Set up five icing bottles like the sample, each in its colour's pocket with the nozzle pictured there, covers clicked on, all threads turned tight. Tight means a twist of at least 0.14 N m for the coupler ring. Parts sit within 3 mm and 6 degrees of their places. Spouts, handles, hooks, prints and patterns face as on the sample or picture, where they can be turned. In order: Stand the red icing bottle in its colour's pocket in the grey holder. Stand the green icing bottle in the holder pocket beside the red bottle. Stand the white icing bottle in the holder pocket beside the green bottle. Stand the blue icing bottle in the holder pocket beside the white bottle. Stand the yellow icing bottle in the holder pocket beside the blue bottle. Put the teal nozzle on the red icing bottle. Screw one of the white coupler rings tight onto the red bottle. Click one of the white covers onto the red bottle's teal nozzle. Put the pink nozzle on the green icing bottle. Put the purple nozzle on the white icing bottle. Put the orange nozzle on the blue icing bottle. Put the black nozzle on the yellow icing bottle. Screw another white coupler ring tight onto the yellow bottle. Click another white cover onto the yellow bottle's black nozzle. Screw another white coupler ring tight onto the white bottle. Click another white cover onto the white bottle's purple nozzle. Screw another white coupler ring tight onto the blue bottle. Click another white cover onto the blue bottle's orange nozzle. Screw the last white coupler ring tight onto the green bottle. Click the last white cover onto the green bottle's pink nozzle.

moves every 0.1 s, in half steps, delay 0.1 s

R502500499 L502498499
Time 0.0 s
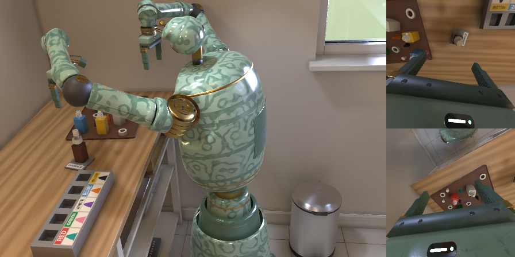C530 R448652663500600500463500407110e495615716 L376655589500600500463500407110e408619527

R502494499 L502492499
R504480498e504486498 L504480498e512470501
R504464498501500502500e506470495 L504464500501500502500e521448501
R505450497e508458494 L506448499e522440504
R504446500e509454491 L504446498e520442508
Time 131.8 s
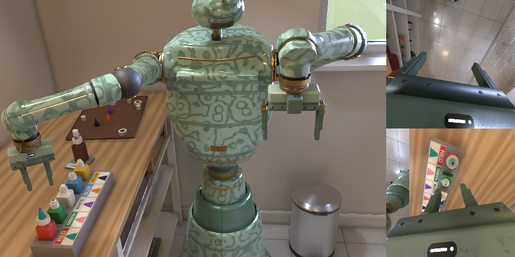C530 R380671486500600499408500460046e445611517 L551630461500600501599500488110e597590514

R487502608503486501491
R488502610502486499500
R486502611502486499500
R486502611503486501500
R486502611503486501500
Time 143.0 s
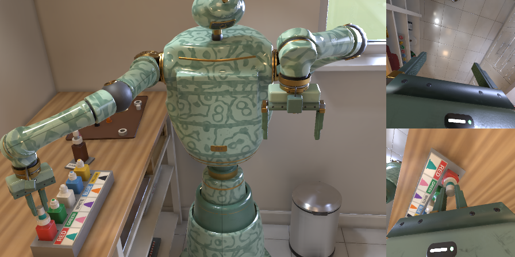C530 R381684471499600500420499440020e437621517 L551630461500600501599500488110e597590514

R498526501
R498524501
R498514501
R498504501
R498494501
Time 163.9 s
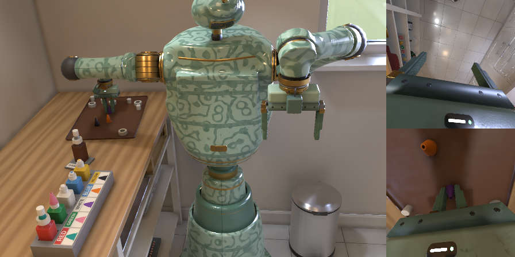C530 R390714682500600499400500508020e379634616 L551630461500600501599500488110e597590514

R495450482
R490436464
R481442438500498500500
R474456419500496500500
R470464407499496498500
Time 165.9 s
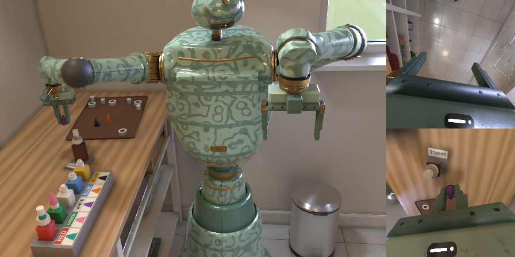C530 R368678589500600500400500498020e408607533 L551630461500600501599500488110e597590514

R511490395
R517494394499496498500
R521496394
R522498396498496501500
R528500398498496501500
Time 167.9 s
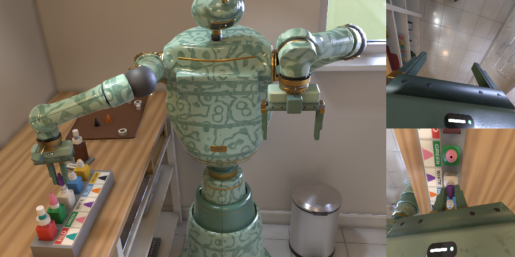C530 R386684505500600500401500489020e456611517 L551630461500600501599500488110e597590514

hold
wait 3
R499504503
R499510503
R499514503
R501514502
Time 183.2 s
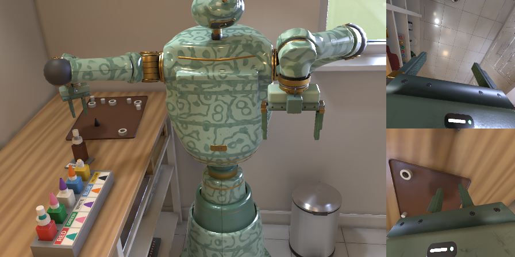C530 R374690631500600499409500459037e382617564 L551630461500600501599500488110e597590514

R524534598
R520538582
R516542561
R508538532
R501530511
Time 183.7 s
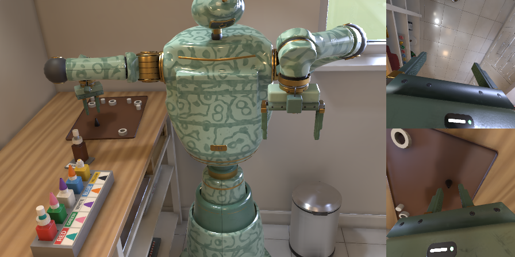C530 R380700651500600499409499458037e376622583 L551630461500600501599500488110e597590514

R501518502
R500506500
hold
R500500500
hold
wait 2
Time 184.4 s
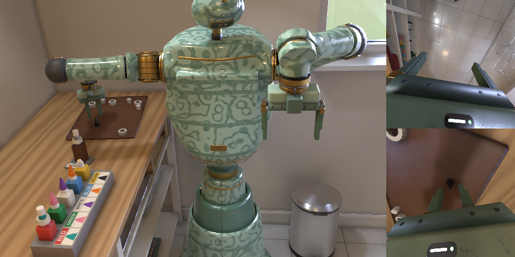C530 R380704653500600500409499458037e376624585 L551630461500600501599500488110e597590514

R498512505
R497526508
R498538505
R501546502
R500538500
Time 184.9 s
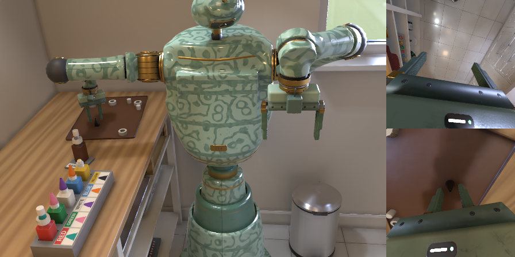C530 R380711654500600499409499458037e375625588 L551630461500600501599500488110e597590514

R500526500
hold
R500504500
R500502500500500500480
hold
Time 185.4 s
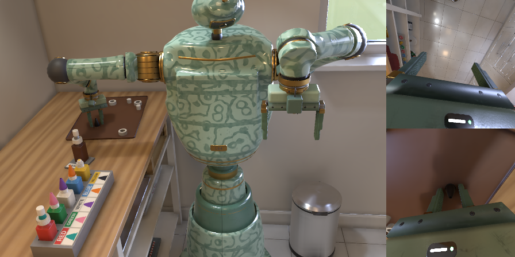C530 R380715654500600500409500458037e375626590 L551630461500600501599500488110e597590514

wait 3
R500500500500500500492
hold
hold
R500488500
R498470496
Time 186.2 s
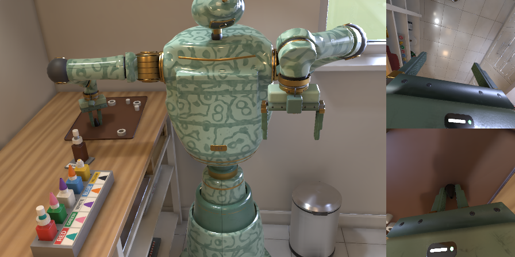C530 R380715654500600500409500458023e375626590 L551630461500600501599500488110e597590514

R496446484500498500500
R493430465
R486434439500496500500
R482444417
R479452407499496498500
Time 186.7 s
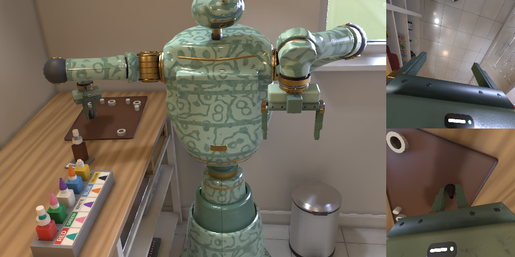C530 R377699641499600500410500456023e379619572 L551630461500600501599500488110e597590514

R477456404499494498500
R479456403497494499500e546474411
R479456403498496501500e553472416
R477456404500496500500e559468422
R477456404499494498500e560470433
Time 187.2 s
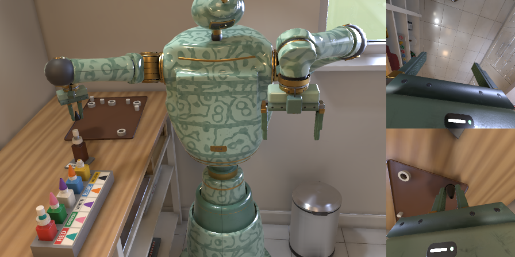C530 R371688617499600500412500452023e389613552 L551630461500600501599500488110e597590514

R481458404497494499500
R485462402498496501500
R495466399498494501500
R507472397499494498500
R519478398499494498500
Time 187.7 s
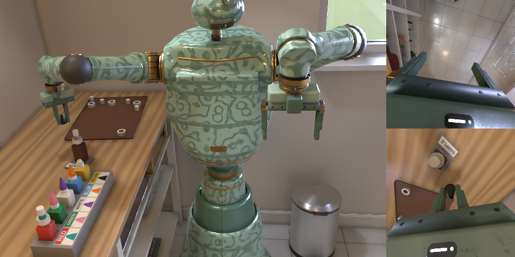C530 R367678590500600500415500448023e407605535 L551630461500600501599500488110e597590514

R528484398
R539494403498496501500
R548500405498494501500
R555504410499494498500
R560508412499494498500
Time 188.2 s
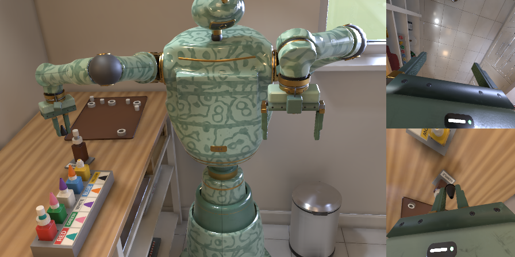C530 R376675563499600500417499444023e432602523 L551630461500600501599500488110e597590514

R560510417
R555510424499496498500
R544514437499496498500
R532522454
R518526475498498501500
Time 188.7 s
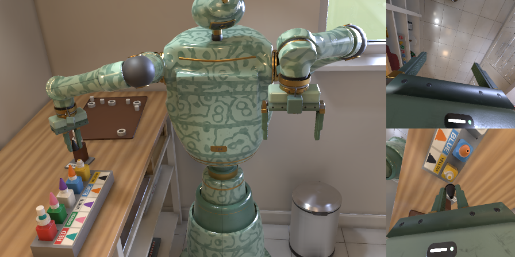C530 R390679542500600500420500441023e455604519 L551630461500600501599500488110e597590514

R508524489
R501516497
hold
R499502503
R501500502
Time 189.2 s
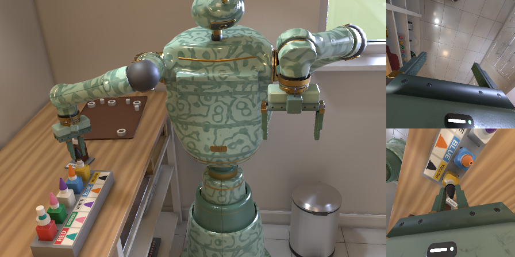C530 R392684540499600500420499440023e458607518 L551630461500600501599500488110e597590514

hold
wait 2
R497506504
R497514506
R496518505
R499518503
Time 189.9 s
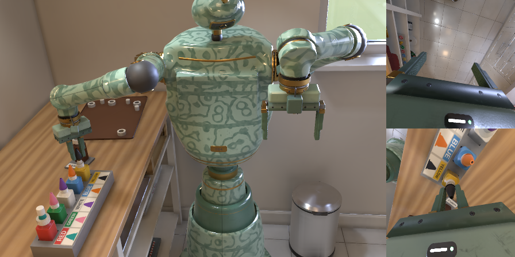C530 R391685540499600500420499440023e457608518 L551630461500600501599500488110e597590514

R501516502
R501514502
R500510500
R500506500500500500510
hold
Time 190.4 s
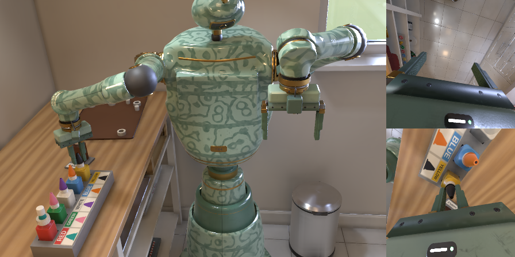C530 R391689540499600500420499440023e456610517 L551630461500600501599500488110e597590514

hold
hold
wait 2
R500488500
R501474502
R501454502
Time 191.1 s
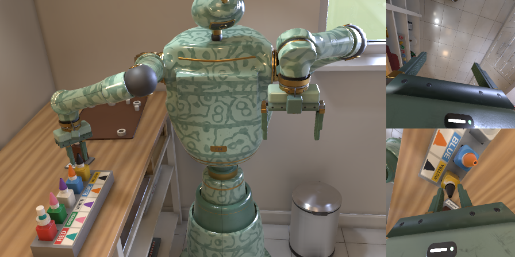C530 R391688540499600500420500440033e456610517 L551630461500600501599500488110e597590514

R500442500
R499452503
R499468503
R500484500
hold
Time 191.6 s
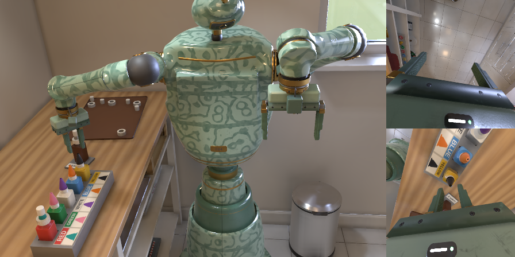C530 R391677540499600500420499440033e459603519 L551630461500600501599500488110e597590514

hold
hold
B496500500
B485501500
R500498504 B469502500
B456503500
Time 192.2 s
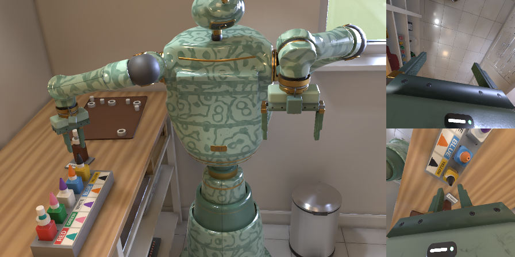C530 R392677542500600500420500440033e459603522 L551631462500600501599500488110e597590517

B448503500
B448503500
B453503500
B464502500
B479501500
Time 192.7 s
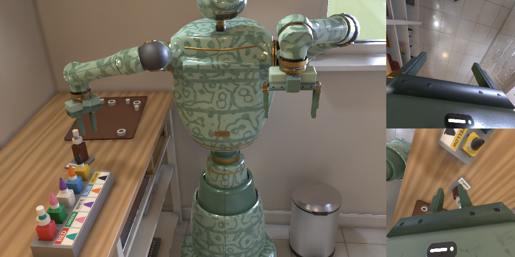C530 R397677569500600500420499440033e464603548 L556630490500600500599500488110e602590542

hold
hold
hold
hold
hold
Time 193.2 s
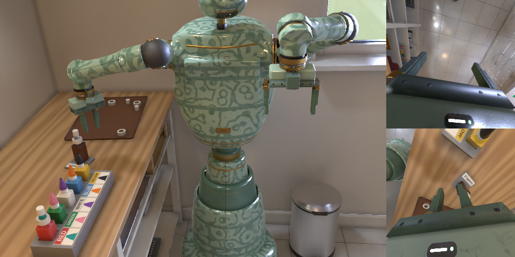C530 R397677573500600500420500440033e465603553 L557631493500600501599500488110e603590547

hold
hold
R498486501
R497472506500498500500
R488466520500494500500
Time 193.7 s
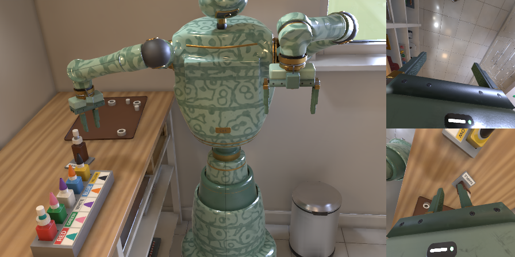C530 R397675574499600500420499440033e465601553 L557630494500600501599500488110e603590547

R475470534500492500500
R460486548500486500500
R451502562500482500519
R442510575500480500500
R439512586500476500500
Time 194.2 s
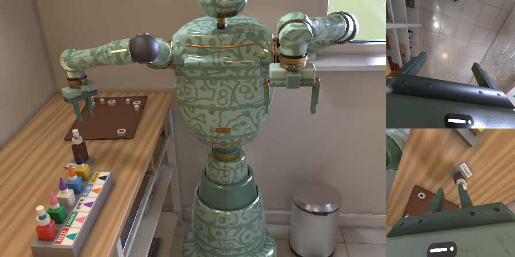C530 R389670584500600500427500432048e454599554 L557630494500600501599500488110e603590547

R441514594500474500500
R446516596501476502500
R457520599501476502500
R468522603501474502500
R476524605501474502500
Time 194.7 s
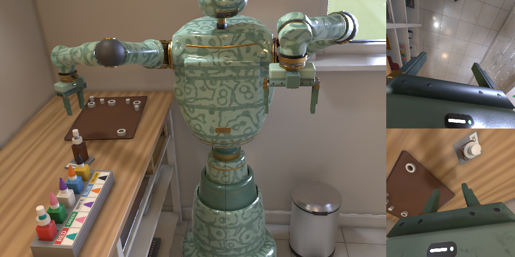C530 R375675609501600499444500417052e426603561 L557630494500600501599500488110e603590547

R481526607501476502500
R483526606501476502500
R486526607503476501500
R488526606503476501500
R488526608501476502500
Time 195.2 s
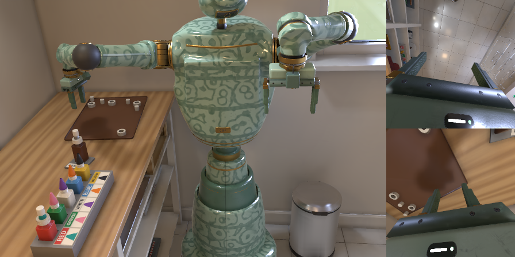C530 R370683641501600500468500405052e399612580 L557630494500600501599500488110e603590547

R488526606501476502500
R488526606501476502500
R488526606501476502500
R488526606501476502500
R486526607501476502500
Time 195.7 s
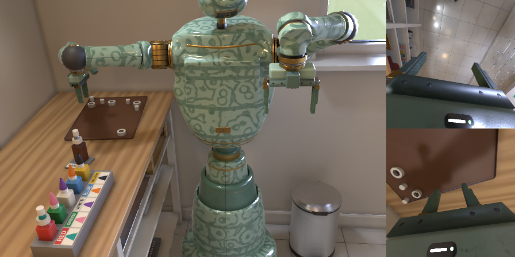C530 R367689667500600499488499401052e387618599 L557630494500600501599500488110e603590547

R486526607501476502500
R487526604501476502500
R487526597501476502500
R488528581501480502500
R491530561501486502500
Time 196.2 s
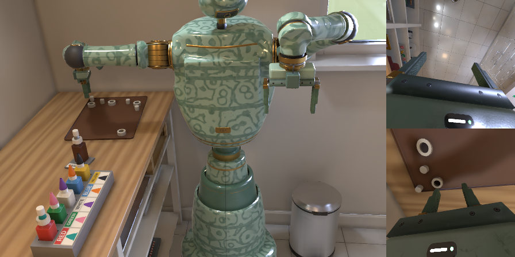C530 R365696695500600499511499401052e381626627 L557630494500600501599500488110e603590547

R493530535503492501500
R495528512
R498518501
hold
R500502500
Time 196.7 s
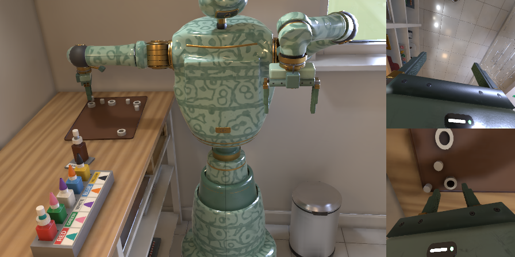C530 R363704704500600500518500402052e382629637 L557630494500600501599500488110e603590547

hold
hold
hold
hold
R500510500
R497524499
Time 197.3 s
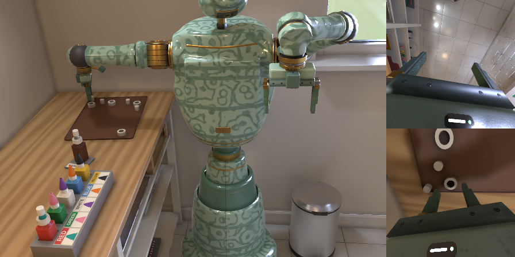C530 R363705704500600500518500402052e382629637 L557630494500600501599500488110e603590547

R498538501
R500544500
R500536500
R500524500
R501512502
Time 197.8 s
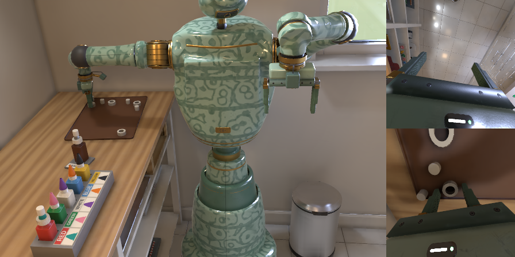C530 R363714704500600500518500402052e382631640 L557630494500600501599500488110e603590547

hold
hold
R500498500498500501478
hold
R500500500500500500500
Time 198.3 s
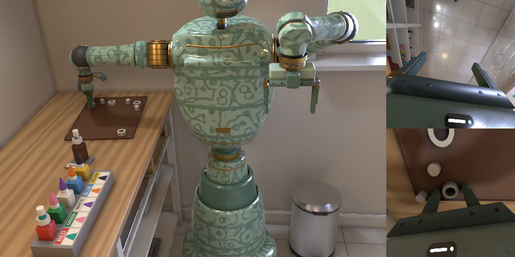C530 R363715704500600500518500402035e383631641 L557630494500600501599500488110e603590547

hold
hold
R500500500500500500494
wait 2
R500486500
R501470497
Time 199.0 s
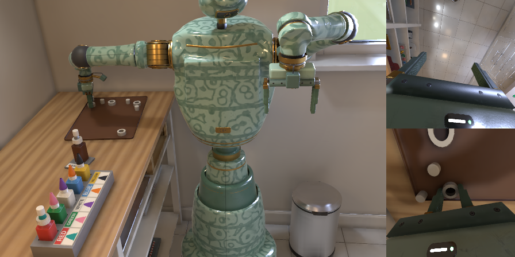C530 R363714704500600500518500402035e383631640 L557630494500600501599500488110e603590547

R505450484500494500500
R508438464500488500500
R511444438500480500500
R514460418499474498500
R514470407499472498500
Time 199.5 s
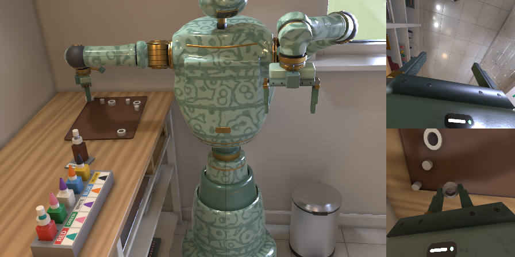C530 R365701694499600500529501404035e381627628 L557630494500600501599500488110e603590547

R516474401499470498500
R519474398499468498500
R518474396499466498500
R516474397499466498500
R517474399499468498500
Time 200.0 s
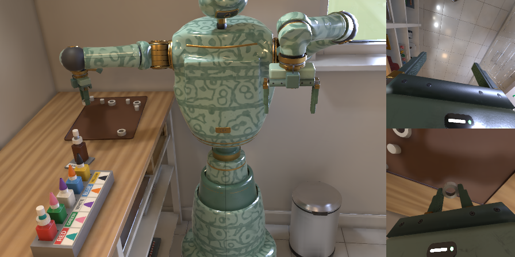C530 R368694666500600500556500417035e386620601 L557630494500600501599500488110e603590547

R516474397499468498500
R516474397500468500500
R519474398500468500500
R519474398499468498500
R518476396499468498500
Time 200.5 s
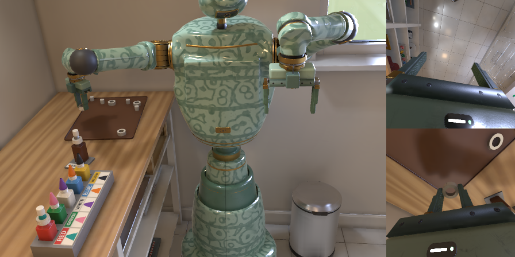C530 R373686636500600501579501439035e405613572 L557630494500600501599500488110e603590547

R518476396497466499500
R519478398497466499500
R519478398499468498500
R521480397500468500500
R522480399500468500500
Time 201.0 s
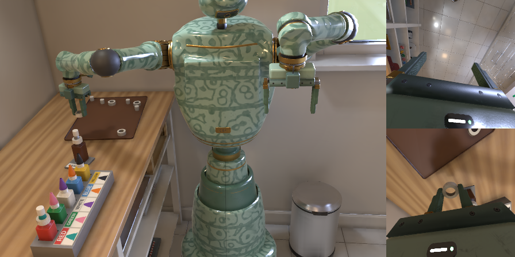C530 R377681610500600501593500464035e424610560 L557630494500600501599500488110e603590547

R522480399499468498500
R522482399497468499500
R523484398497468499500
R523484398498470501500
R523486398500468500500
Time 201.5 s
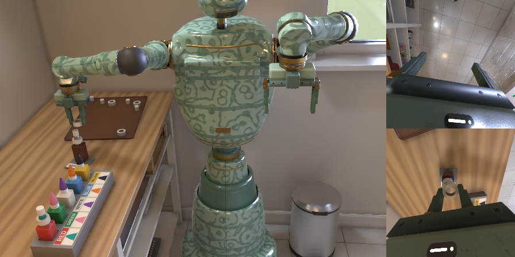C530 R383676579500600500600500496035e450607552 L557630494500600501599500488110e603590547

R525486397499468498500
R523486398497468499500
R524486399498468501500
R522486407498472501500
R521490419497476499500e517494502
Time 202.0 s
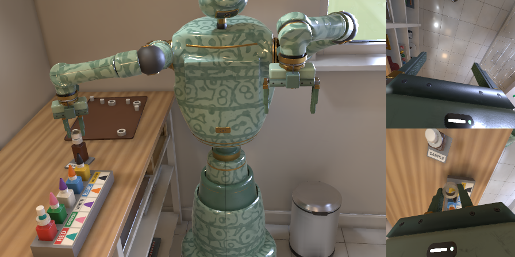C530 R389672554500600501597500523035e460607551 L557630494500600501599500488110e603590547

R516500435499480498500e507498501
R510510454500484500500e504506498
R505520475
R503522492
R500516500498498501500
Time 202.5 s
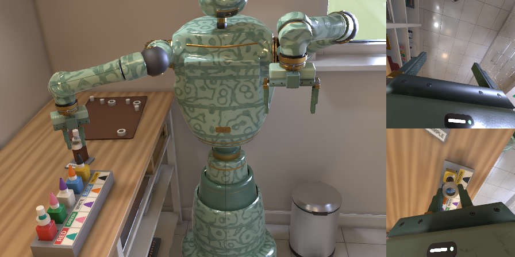C530 R392675540500600501593500536035e463608551 L557630494500600501599500488110e603590547

R500506500
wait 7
R499500503
hold
hold
hold
R498508501
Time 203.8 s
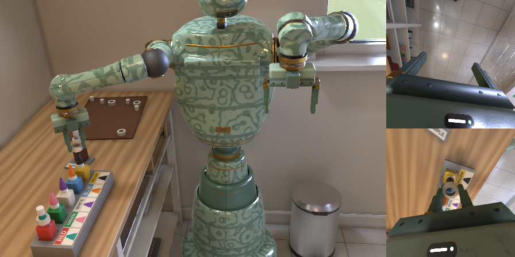C530 R392676540500600500593500537035e463610551 L557630494500600501599500488110e603590547

R497520499
R499530498
R499536498
R500538500
R501534502
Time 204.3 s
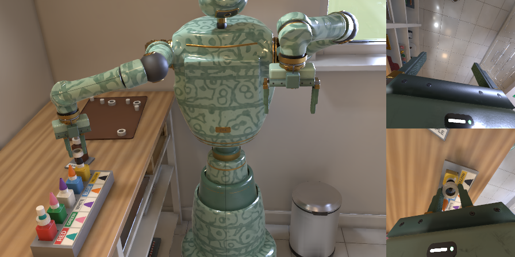C530 R391683540500600500593500537035e462613550 L557630494500600501599500488110e603590547

R501528502
R500518500
R498510501
R499506503500506500500
R498506501499534498500
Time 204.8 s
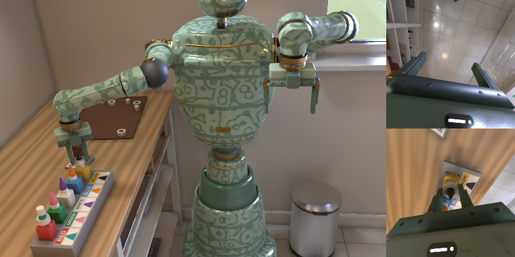C530 R391689540500600500593500537035e462618549 L557630494500600501599500488110e603590547

R498506501499564498500
R498506501502588499500
R499506503502604499500
R499506503500610500500e495482503
R497506504499610498500
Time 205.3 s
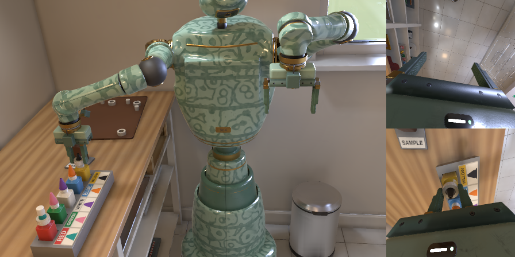C530 R391689540500600500594500466035e460614550 L557630494500600501599500488110e603590547

R497506504501610497500
R499506503501612497500
R499506503500612500500
R500504504500610500500
R500504504501612497500
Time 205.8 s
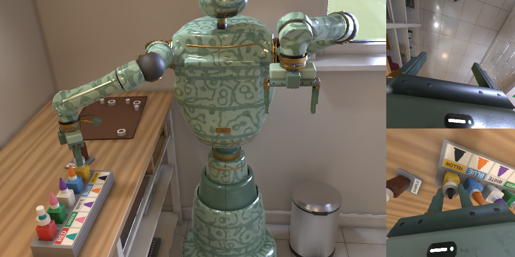C530 R391689540500600500529500404035e460612550 L557630494500600501599500488110e603590547

R499504503501612497500
R499504503499610498500
R500504504500610500500
R500504504500612500500e494486501
R499504503501612497500
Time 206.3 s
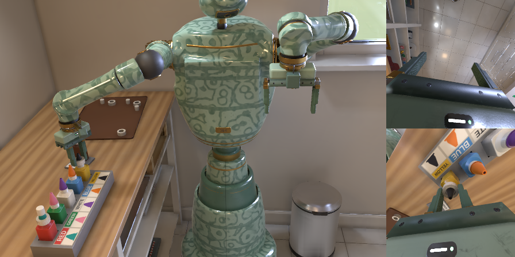C530 R391690540500600500425500434035e459609551 L557630494500600501599500488110e603590547

R501504502499612498500
R501504502500612500500
R501504502502612499500
R501504502501606497500
R501504502499582498500
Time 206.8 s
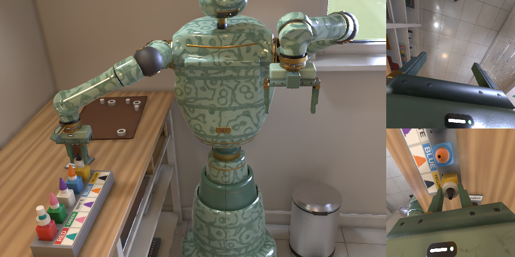C530 R391690540500600500405500531035e458608551 L557630494500600501599500488110e603590547

R501504502500556500510
R501504502500530500500
hold
hold
hold
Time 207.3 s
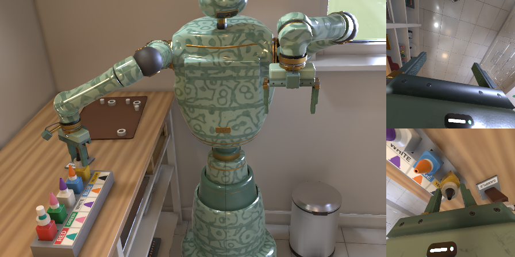C530 R391691540500600500422500562045e458608551 L557630494500600501599500488110e603590547

hold
hold
R498498501500466500500
R500498500500430500500e498498501
R501500502500408500500
R501500502501396502500
